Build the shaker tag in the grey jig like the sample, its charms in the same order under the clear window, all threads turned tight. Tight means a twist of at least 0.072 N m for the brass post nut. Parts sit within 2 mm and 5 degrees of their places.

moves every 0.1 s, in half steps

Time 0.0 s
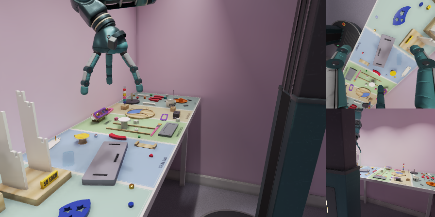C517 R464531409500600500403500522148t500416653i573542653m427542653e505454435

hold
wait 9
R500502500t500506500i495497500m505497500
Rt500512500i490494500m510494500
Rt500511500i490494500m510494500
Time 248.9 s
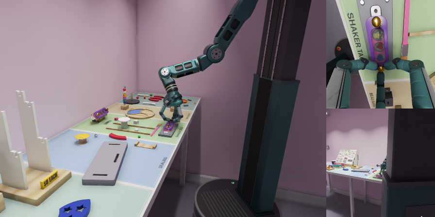C517 R515599517499600500430499571018t500482637i515509637m485509637e562512534

R500500498502386500500
R500498498500386500500
R500498500500388498500
R500498498500388498500
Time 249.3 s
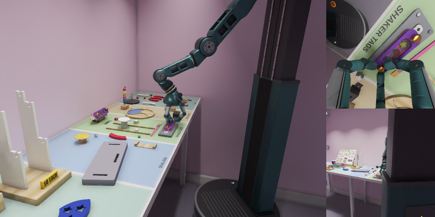C517 R515599517499600500400499495018t500482637i515509637m485509637e552504527

R500500498500386500500
R500500498500386500500
R500500500502386500500
R500500500500386502500
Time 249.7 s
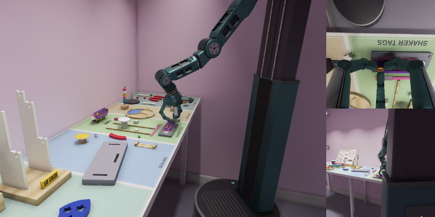C517 R515599517500600499437500422018t500482637i515509637m485509637e558508522

R502500500500388502500
R502500500502390500500
R502500502502424500500
R502500502500468500500
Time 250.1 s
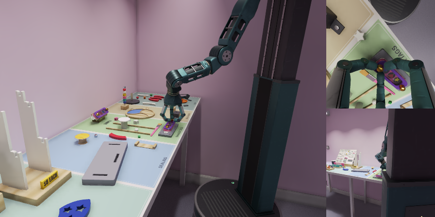C517 R515599517501600500506500400018t500482637i515509637m485509637e571515523

hold
hold
hold
hold
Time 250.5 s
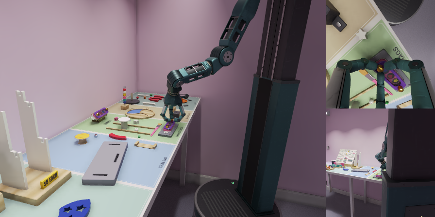C517 R515599517500600500509500400018t500482637i515509637m485509637e572516524

R500500500500502500500t500505500i496497500m504498500
R500502502500504500500m505497500
R498502502500506500500t500505500i495497500
R500500500500512500500t500499499m500500499
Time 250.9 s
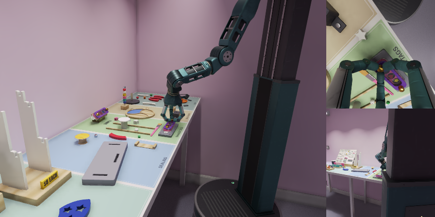C517 R515599517500600500506500400012t500486637i512507637m487507638e572516524

R500500500500526500500t500502498i497498497m503498497
R500502500500544500500t500504497i495497496m506497496
R498502498500572500500t500503498i498499497m504497497
R498502498500594500500t500502499i498499498
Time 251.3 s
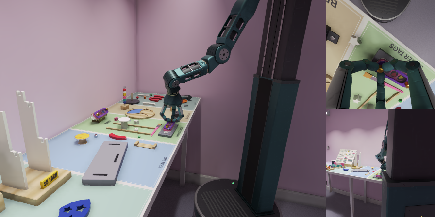C517 R515599517500600499473499404011t500486636i511506636m487507636e565512522

R498500500500606500500
R500500500500608498500i497498498m504497498
R500500500500608498500t500503499
R500500502500608500500i496498498
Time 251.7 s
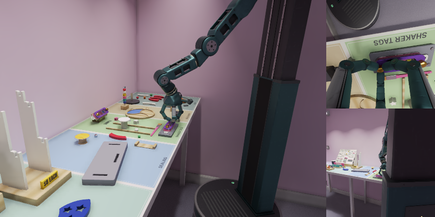C517 R515599517500600500413500451011t500486636i511506636m487507636e552504523

R500500502500608500500t500503498m505497497
R500500502498608500500
R500500500498608500500
R502500500500608500500
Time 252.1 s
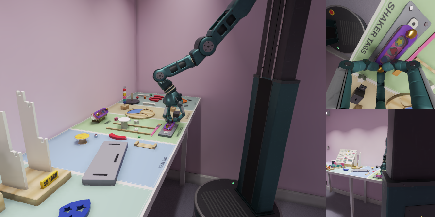C517 R515599517500600500404499529011t500486636i511506636m488507636e553506530

R502500500500608500500
R502500502500608500500
R502500502500608502500
R502500500500600502500
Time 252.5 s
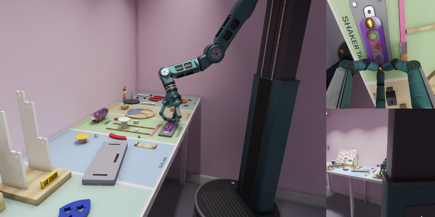C517 R515599517500600501454499589011t500486636i511507636m488507636e567515535

R502500500498564502500
hold
R500502500t500502499i497498498m504497498
Rm503497498
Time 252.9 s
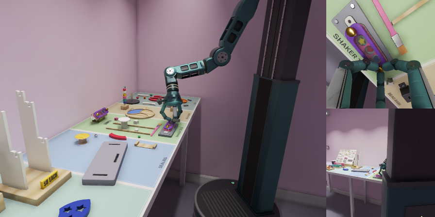C517 R515599517500600500481500598011t500486636i511507636m488507636e573517536

R500502498500500500500m503497498
Ri497498498m503497498
Rt500504498i495497497m505496497
Rt500507496i491494493m509494493
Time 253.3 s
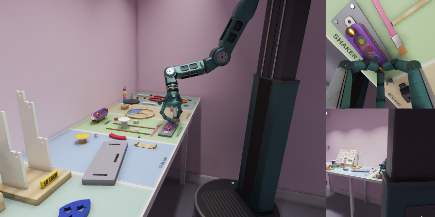C517 R515599517500600500481500598011t500486636i512507636m488507636e573517536

R500500500502504500500t500511493i486492489m514491489
R500500500500508500500t500512492i484490487m516490487
R500500500500516500500t500509494i487492490m513492490
R502500500500530500500m513492490
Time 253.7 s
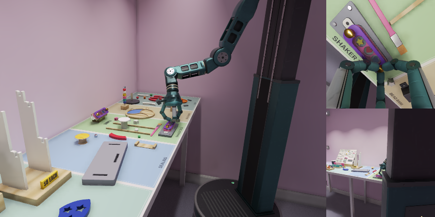C517 R515599517500600500487500599009t500487636i511506636m488507636e574518537

R502500500500544500500m513492490
R502500500500556500500t500508494i488493490m512492490
R502500500500562500500t500509493i486492489m514491489
R502500500500564500500t500511492i485491487m515490487
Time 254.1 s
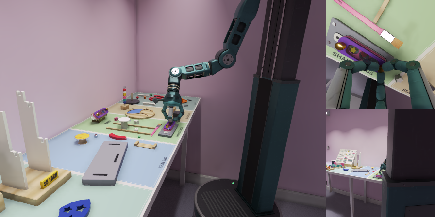C517 R515599517500600500525500597010t500487636i511506636m488507636e581520537

R502500500500564500500i484491487m516490487
R502500498500566502500m516490487
R500500498500566502500m516490487
R500500498500564500500
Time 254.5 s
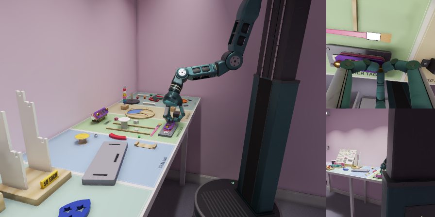C517 R515599517500600500566500575009t500487636i511506636m488507636e589522536

R500500500500564500500
R500500500500566500500
R500500498500556502500
R500500498500530502500
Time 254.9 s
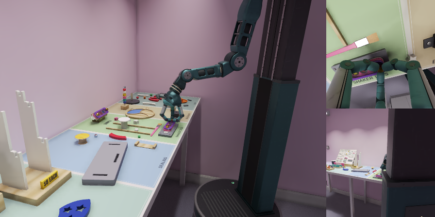C517 R515599517500600500592500539009t500487636i511506636m488507636e593522536

hold
hold
Rt500510493i486492489m514491488
Rt500504498i494496496m506496496
Rt500499500i500500501m500500501
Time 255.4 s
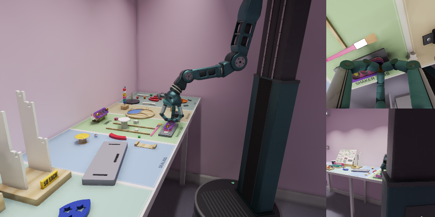C517 R515599517500600500594500535010t500487636i511506636m488507636e593522535

Ri501501500m499500500
Rt500498500i501501500m498501500
Rt500498499i501501499m498501499
Rt500496499i504502499m496502499
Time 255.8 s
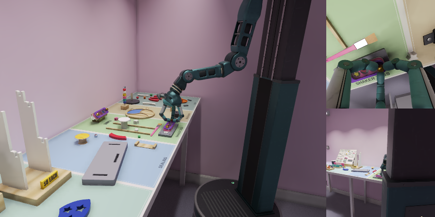C517 R515599517500600500594500535015t500484636i514508637m486508636e593522535

Rt500490500i510506499m492505500
Rt500486501i514508499m488507500
Rt500488501i511506500m490506500
Rt500493501
